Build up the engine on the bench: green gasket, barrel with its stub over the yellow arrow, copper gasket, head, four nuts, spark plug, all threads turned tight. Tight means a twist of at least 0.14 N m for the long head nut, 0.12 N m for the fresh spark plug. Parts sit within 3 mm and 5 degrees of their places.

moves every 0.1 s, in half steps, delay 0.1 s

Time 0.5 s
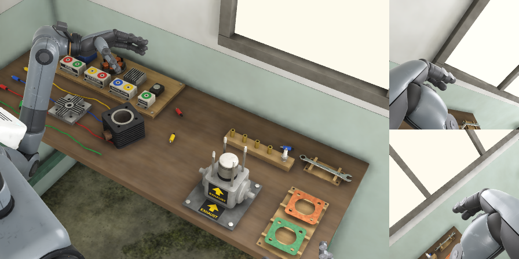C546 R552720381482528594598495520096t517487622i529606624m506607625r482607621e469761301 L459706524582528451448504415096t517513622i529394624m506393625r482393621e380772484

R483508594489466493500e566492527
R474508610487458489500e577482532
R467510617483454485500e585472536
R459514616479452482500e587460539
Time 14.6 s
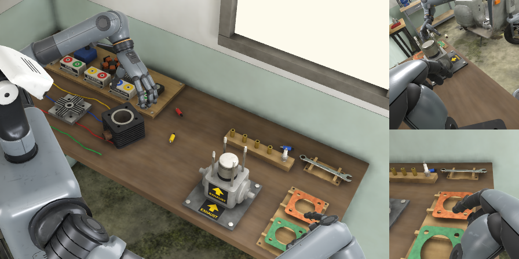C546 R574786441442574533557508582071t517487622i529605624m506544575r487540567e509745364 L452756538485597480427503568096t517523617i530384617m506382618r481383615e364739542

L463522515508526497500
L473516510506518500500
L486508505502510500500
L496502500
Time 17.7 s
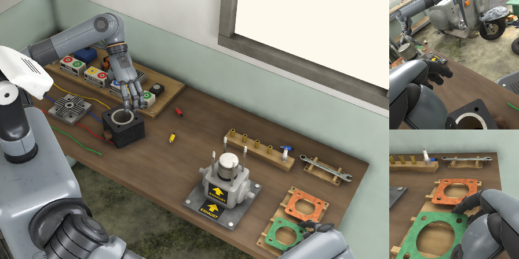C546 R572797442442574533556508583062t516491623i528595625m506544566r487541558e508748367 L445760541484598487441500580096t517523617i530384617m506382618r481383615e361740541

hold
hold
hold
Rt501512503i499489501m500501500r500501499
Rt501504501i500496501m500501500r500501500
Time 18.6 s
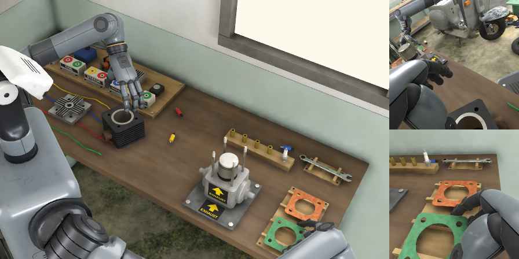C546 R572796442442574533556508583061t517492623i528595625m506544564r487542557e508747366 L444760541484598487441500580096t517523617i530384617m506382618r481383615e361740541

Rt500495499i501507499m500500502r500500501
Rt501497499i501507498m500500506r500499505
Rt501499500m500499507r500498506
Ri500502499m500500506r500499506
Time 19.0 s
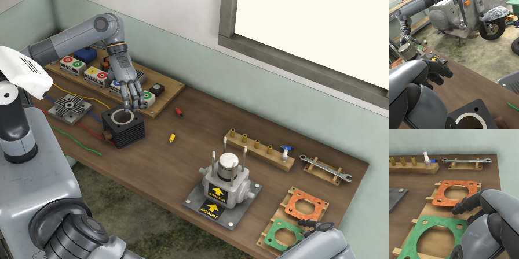C546 R572796442442574533556508583071t516486622i529603624m506544566r487541559e508747366 L444760541484598487441500580096t517523617i530384617m506382618r481383615e361740541

Rm500500505r500500504
Rr500500503
Rt500501500m500500502
hold
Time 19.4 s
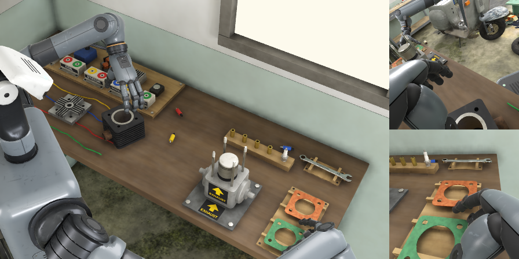C546 R572796442442574533556508583071t517486622i529605623m506543574r487540566e508747366 L444760541484598487441500580096t517523617i530384617m506382618r481383615e361740541

Rm500500501
hold
hold
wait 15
R498480500
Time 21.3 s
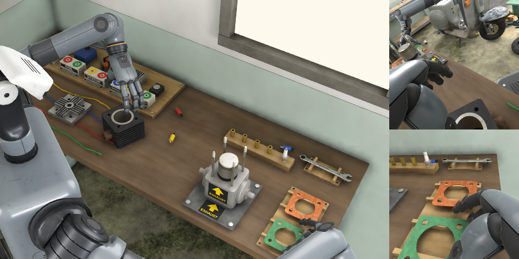C546 R572796442442574533556508583071t517487622i529605623m506543575r487540566e508747366 L444760541484598487441500580096t517523617i530384617m506382618r481383615e361740541

R498464500
R500472500
hold
hold
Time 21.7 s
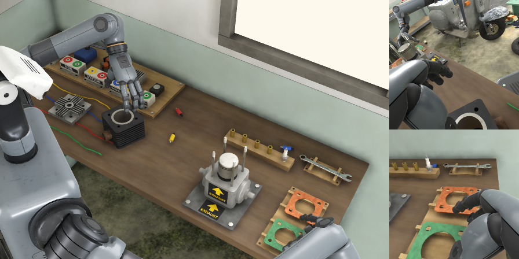C546 R572791442442574533556508583071t517487622i529605623m506543575r487540566e509746365 L444760541484598487441500580096t517523617i530384617m506382618r481383615e361740541

hold
hold
hold
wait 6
R498518494500502500500
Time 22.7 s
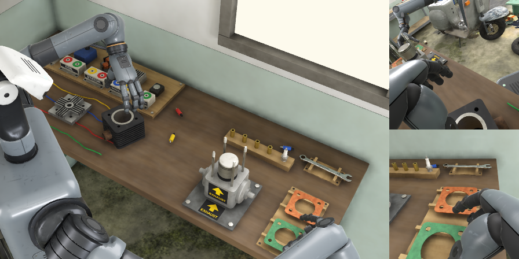C546 R572791442442574533556508583071t517487622i529605623m506543575r487540566e509746365 L444760541484598487441500580096t517523617i530384617m506382618r481383615e361740541

R497536490500504500500
R497538492
R500528498
R500514500
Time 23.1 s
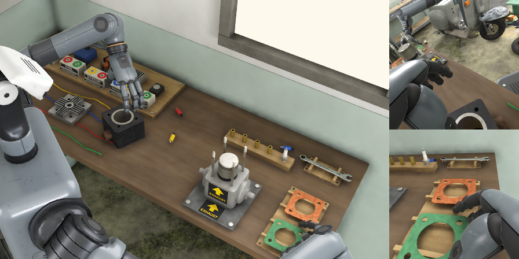C546 R572797440442574534557508582071t517487622i529605623m506543575r487540566e507748365 L445760541484598487441500580096t517523617i530384617m506382618r481383615e361740541

R500504500
hold
Rm500501500
hold
Rt500505502i499494502
Rt500508502i499490502
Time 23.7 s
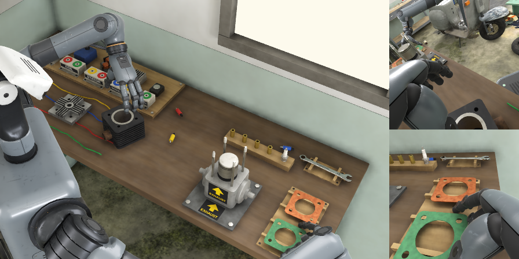C546 R572798441443575534557507582070t517487622i529605623m506544574r487540566e507749365 L444760541484598487441500580096t517523617i530384617m506382618r481383615e361740541

Rm500500501
Rt500502501i500497501
Rt500508502i500493502m500500499r500500499
Rt500514503i499487502m500500497r500500497
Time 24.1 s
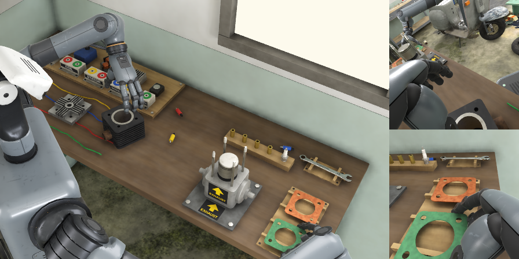C546 R572798441443575534557507582064t517491623i528600625m506543575r487540566e507749365 L444760541484598487441500580096t517523617i530384617m506382618r481383615e361740541

Rt500516503i499485502
Rt501517503i499484501m500500497r500500497
Rm500500497r500500497
Ri499485502m500500497r500500497
Rm500500497r500500497
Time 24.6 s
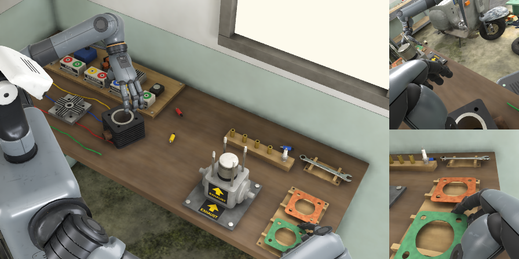C546 R572798441442574534557507582062t516492623i528597625m506544570r487540562e507749365 L444760541484598487441500580096t517523617i530384617m506382618r481383615e361740541

hold
R500500500i499485502m500500497r500501497
R500496500
R500492500i499485502m500500497
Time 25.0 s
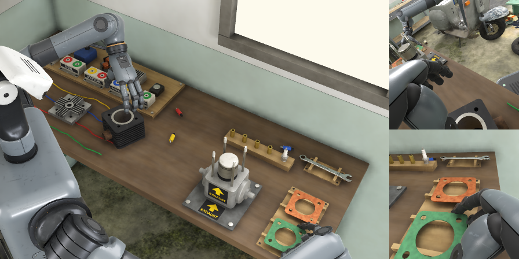C546 R572798441442574534557507582062t516492623i528598625m506544567r487540559e507749365 L444760541484598487441500580096t517523617i530384617m506382618r481383615e361740541

R500488500r500501499
R498490500
Rm500501499r500502499
hold
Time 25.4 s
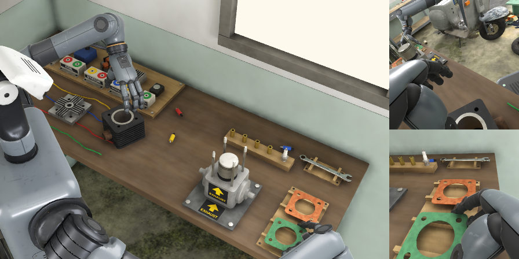C546 R572796441442574534557508582062t516493623i528598625m506544564r487542557e507748365 L445760541484598487441500580096t517523617i530384617m506382618r481383615e361740541

hold
R500488500
R498472504
R491448519500502500500
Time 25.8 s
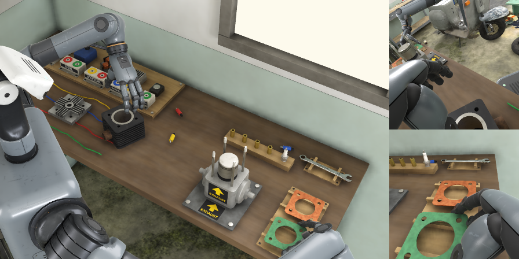C546 R572794441442574534557508582062t516493623i528598625m506545564r486543556e507748364 L445760541484598487441500580096t517523617i530384617m506382618r481383615e361740541

R483428535502502500500e502482480
R477418544502502500500
R475416546500504500500
R477414546
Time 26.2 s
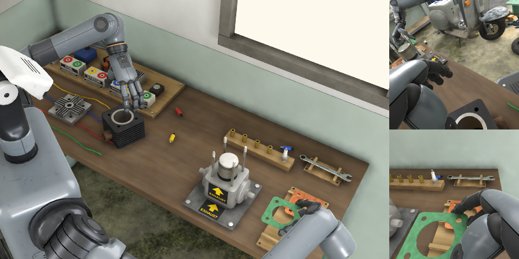C546 R568779448443575535559507581062t516493623i528598625m506545564r486543556e508745360 L444760541484598487441500580096t517523617i530384617m506382618r481383615e361740541

R477414546502502502500
R477416546502504502500t503516503
R477420544
R481434536
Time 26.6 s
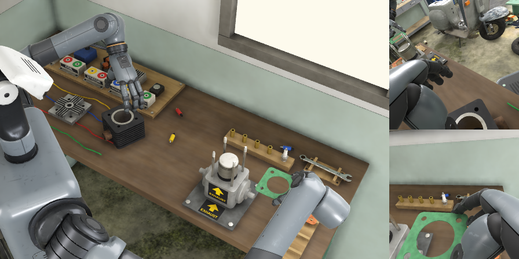C546 R563760458444574536561508579062t516493623i528598625m506545564r486543556e510740360 L445760541484598487441500580096t517523617i530384617m506382618r481383615e361740541

R486452525502502500500
R493476515
hold
hold
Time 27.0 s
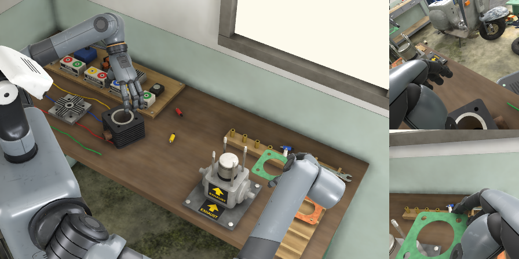C546 R560751463444574537562507578062t517493623i528598625m506545564r486543556e512737362 L444760541484598487441500580096t517523617i530384617m506382618r481383615e361740541

hold
R483500509e502496496
R464500521500498502500
R446498534498498502500
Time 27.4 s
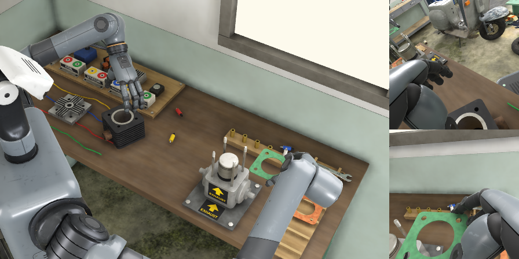C546 R558751464444574537561508578062t517493623i528598625m506545564r486543556e512737362 L445760541484598487441500580096t517523617i530384617m506382618r481383615e361740541

R433498543
R425498546500498502500
R425498546500498504500
R435502541
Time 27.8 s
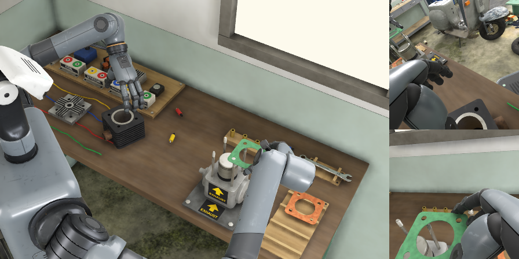C546 R543751473442574536561509579062t517493623i528598625m506545564r486543556e511739361 L444760541484598487441500580096t517523617i530384617m506382618r481383615e361740541

R446504534500500502500
R462506523
R479504512
R490502505
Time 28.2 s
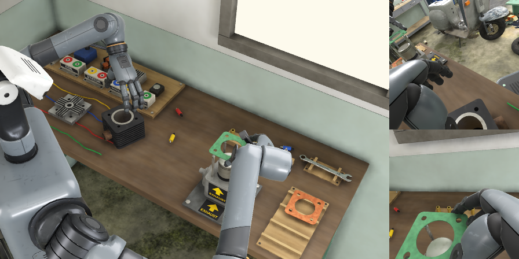C546 R532752480442573535561511579062t517493623i528598625m506545564r486543556e511741363 L444760541484598487441500580096t517523617i530384617m506382618r481383615e361740541

hold
hold
R502502498
R504504498498498498500
R504504498
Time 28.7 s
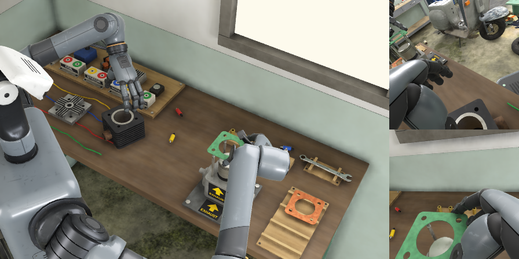C546 R532752480441573535561510579062t517493623i528598625m506545564r486543556e510741363 L444760541484598487441500580096t517523617i530384617m506382618r481383615e361740541

R500504500
R500506500
R500506500
R500506500
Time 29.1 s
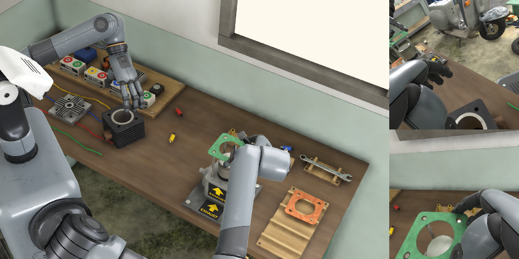C546 R532753480442574534560511579062t517493623i528598625m506545564r486543556e510741363 L444760541484598487441500580096t517523617i530384617m506382618r481383615e361740541

R500506500
hold
hold
hold
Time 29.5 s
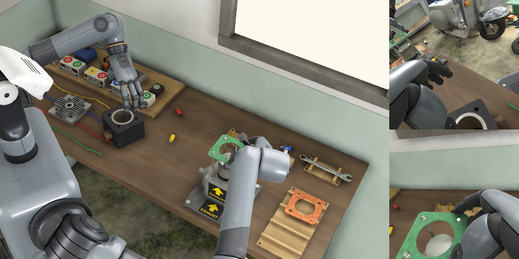C546 R532754480442574534560511579062t517493623i528598625m506545564r486543556e510742363 L445760541484598487441500580096t517523617i530384617m506382618r481383615e361740541

R500506500
R500512500
R500518498
R500524498
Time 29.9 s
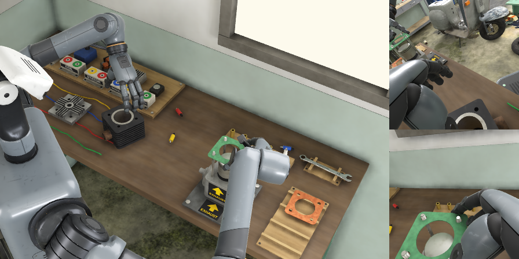C546 R532756480442574534560511579062t517493623i528598625m506545564r486543556e510742363 L444760541484598487441500580096t517523617i530384617m506382618r481383615e361740541

R498526500
R498526500
R500526500
R500524500e498502496
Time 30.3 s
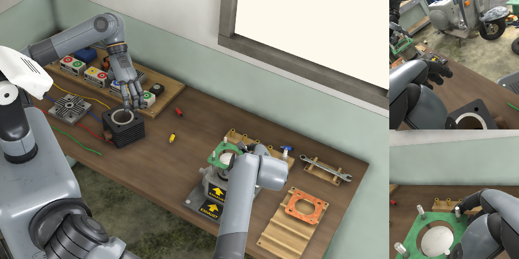C546 R532762480442574534560511579062t517493623i528598625m506545564r486543556e509745363 L444760541484598487441500580096t517523617i530384617m506382618r481383615e361740541

R500520500
R502514500
hold
R500502500
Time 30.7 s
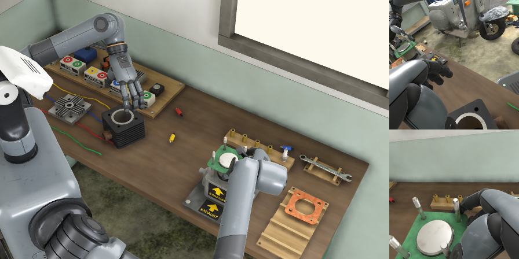C546 R532766480442574534560511579062t517493623i528598625m506545564r486543556e508745362 L444760541484598487441500580096t517523617i530384617m506382618r481383615e361740541

hold
hold
R500506498
R500512500
R500518500
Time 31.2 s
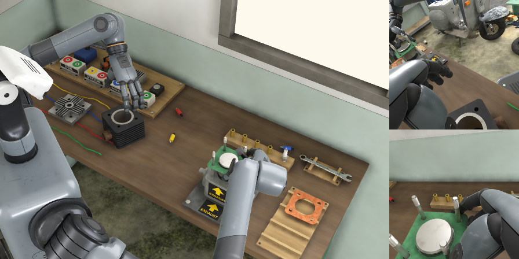C546 R532767480442574534560511579062t517493623i528598625m506545564r486543556e508746362 L444760541484598487441500580096t517523617i530384617m506382618r481383615e361740541

R500522500
R500524500
R500526500
R500526500
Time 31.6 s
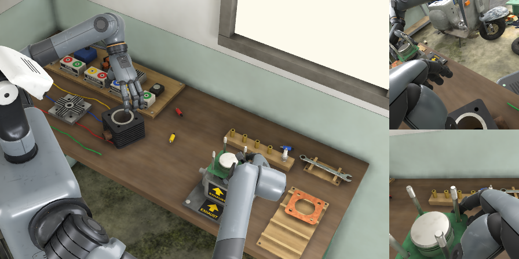C546 R532772480442574534560511579062t517493623i528598625m506545564r486543556e507747362 L444760541484598487441500580096t517523617i530384617m506382618r481383615e361740541

R500526500
R500520500
R500514500
hold
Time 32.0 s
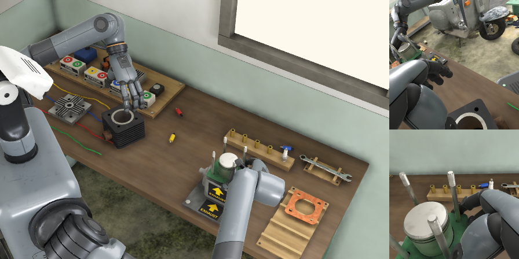C546 R532777480442574534560511579062t517493623i528598625m506545564r486543556e506749363 L445760541484598487441500580096t517523617i530384617m506382618r481383615e361740541

R500502498
hold
hold
Rt501512503i499488502
Rt500504501i500496501
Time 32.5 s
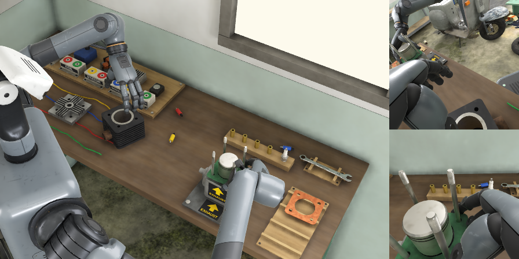C546 R532777480442574535560510579062t517493624i528598625m506545564r486543556e506750362 L444760541484598487441500580096t517523617i530384617m506382618r481383615e361740541

Rt500499500i500501500
Rt500497499i500502500
Rt500496499i500502500
Rt500496499i500502500
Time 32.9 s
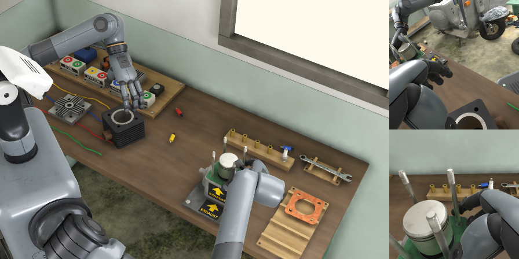C546 R532777480442574535560510579064t517492623i528600625m506545564r486543556e506750362 L444760541484598487441500580096t517523617i530384617m506382618r481383615e361740541

Rt500495499i500505499m500500502r500499502
Rm500499505r500499505
Rm500498507r500499505
Rm500499507r500499505
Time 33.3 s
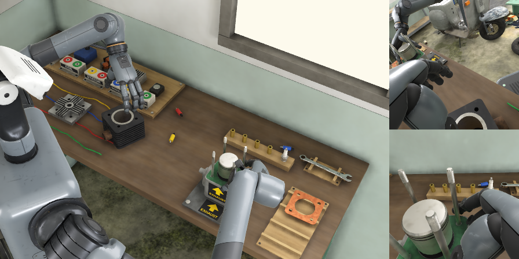C546 R532778480442574534560511579070t517488622i529604624m506544567r487542560e506750362 L444760541484598487441500580096t517523617i530384617m506382618r481383615e361740541

Rm500500506r500499505
Rr500499504
Rr500499503
hold
hold
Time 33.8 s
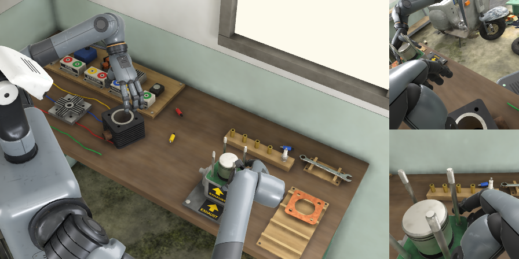C546 R532777480442574534560511579070t517487622i529604624m506544574r487540566e506750362 L444760541484598487441500580096t517523617i530384617m506382618r481383615e361740541

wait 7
R500498500
R504488498
R510474495
R517456489
R527438484
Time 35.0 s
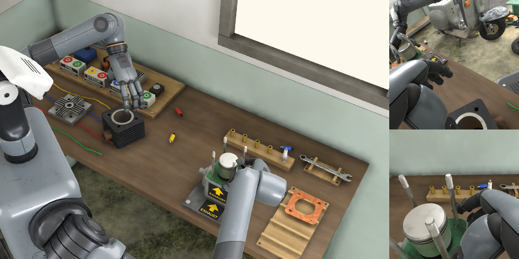C546 R533775480442574534560511579070t517487622i529604624m506544574r487540566e507749362 L444760541484598487441500580096t517523617i530384617m506382618r481383615e361740541

R536426479
R542422475
R542422467
R535422461500500498500
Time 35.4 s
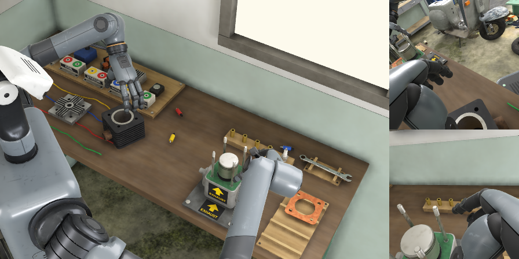C546 R541760475442574534560511579070t517487622i529604624m506544574r487540566e510742362 L444760541484598487441500580096t517523617i530384617m506382618r481383615e361740541

R524428448500498494500
R511436433499494492500
R496446424501492490500
R487456417501492490500
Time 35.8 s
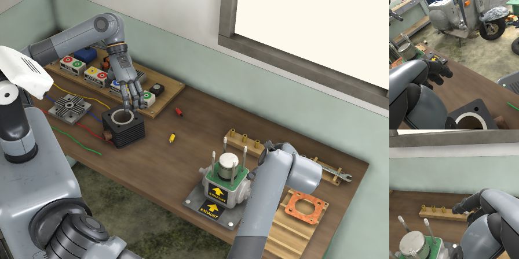C546 R546745466444575534559509580070t517487622i529604624m506544574r487540566e510735356 L445760541484598487441501580096t517523617i530384617m506382618r481383615e361740541

R483462415501490490500
R482464419499490488500
R485470435499492490500e472476450
R488480453500494494500
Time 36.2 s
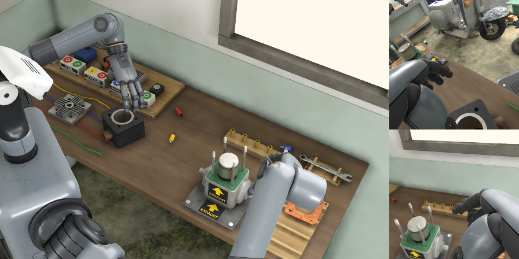C546 R544735445449581531554502584070t517487622i529604624m506544574r487540566e504730343 L445760541484598487441501580096t517523617i530384617m506382618r481383615e361740541

R494490476500496498500
hold
R502502500
hold
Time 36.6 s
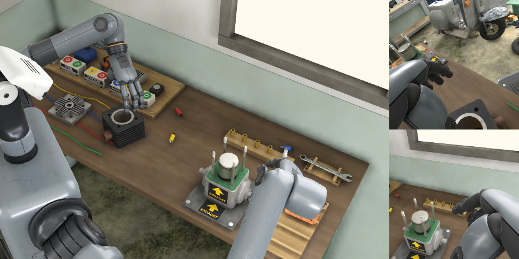C546 R542732438451582530552500586070t517487622i529604624m506544574r487540566e502728338 L444760541484598487441500580096t517523617i530384617m506382618r481383615e361740541

hold
hold
hold
hold
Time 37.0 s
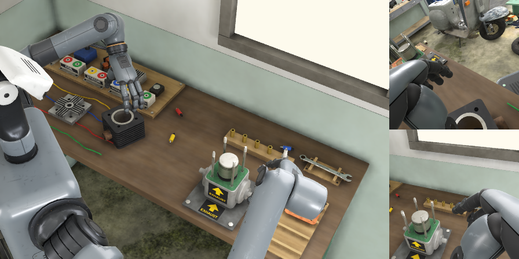C546 R542732438451582529552500586070t517487622i529604624m506544574r487540566e502728338 L444760541484598487441500580096t517523617i530384617m506382618r481383615e361740541

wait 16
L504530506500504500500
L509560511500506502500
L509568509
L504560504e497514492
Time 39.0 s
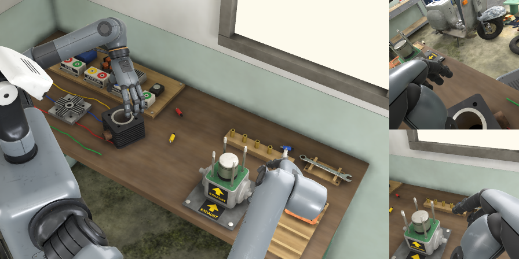C546 R542732438451582530552500586070t517487622i529604624m506544574r487540566e502728338 L445767542483598488442500582096t517523617i530384617m506382618r481383615e362742541

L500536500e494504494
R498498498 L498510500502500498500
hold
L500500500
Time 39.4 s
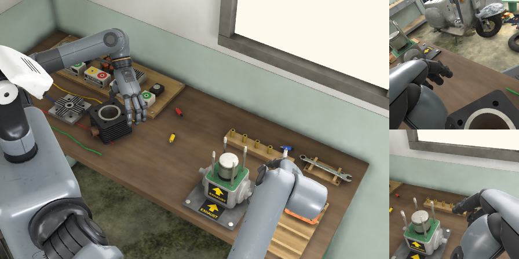C546 R542732438451582529552500586070t517487622i529604624m506544574r487540566e502728338 L446775543483598488443500582096t517523617i530384617m506382618r481383615e362743540

L496500500
L475500510
L453498520
L444498522
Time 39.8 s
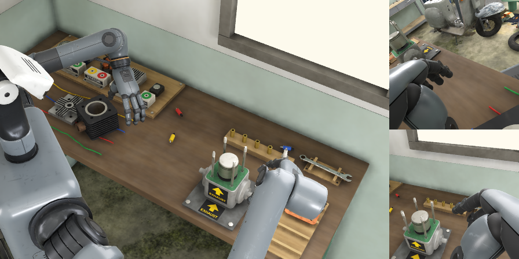C546 R543732438451582529552500586070t517487622i529604624m506544574r487540566e502728338 L444775544483598488443500582096t517523617i530384617m506382618r481383615e360743539

L446498522e461482487
L467500513e476478496
L490500505e494490500
hold
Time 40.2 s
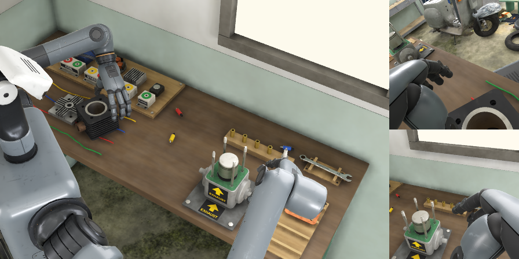C546 R542732438451582529552500586070t517487622i529604624m506544574r487540566e502728338 L433775548483598488443500582096t517523617i530384617m506382618r481383615e352740536

hold
L481500508
L461500515e475482492
L455500518e469468492
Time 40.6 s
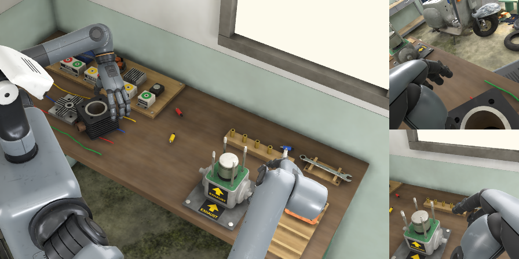C546 R542732438451582529552500586070t517487622i529604624m506544574r487540566e502728338 L433775548483598488443500582096t517523617i530384617m506382618r481383615e352740536

L459500517e475476492
L477500510e487492493
Le498500498
L500500500
